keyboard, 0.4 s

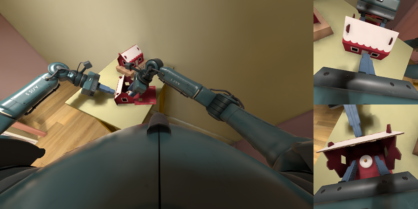R -145 429 368, -65 76 -4, -6 0 100, 52. L -230 407 359, 76 65 7, 10 -1 -99, 0. Base. Camera 449, 0 83 56, 100 0 0

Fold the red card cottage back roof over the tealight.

R> d53 r30 w3 j7 x40 L> a4 r26 s1
